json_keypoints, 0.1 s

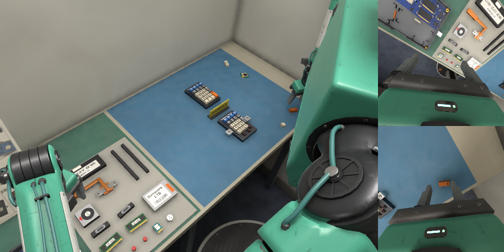R 104 -559 65, 14 -15 -98, -77 -64 0, 49. L 559 309 257, 0 0 -100, 0 -100 0, 110. Base. Camera 214 486 943, 21 -62 -76, -92 -39 6
{"right": {"points": [87.7, -540.5, 182.3, 130.4, -537.0, 65.0, 77.5, -581.3, 64.7]}, "left": {"points": [559.2, 309.1, 377.5, 559.0, 244.0, 257.5, 559.0, 374.0, 257.4]}, "base": [0.0, 0.0, 0.000]}

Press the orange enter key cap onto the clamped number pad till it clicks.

{"right": {"points": [80.0, -548.6, 167.1, 123.4, -548.1, 50.0, 68.8, -590.4, 50.0]}, "left": {"points": [559.9, 309.0, 377.0, 559.5, 244.0, 257.1, 559.6, 374.0, 257.0]}, "base": [-0.1, 0.0, 0.000]}
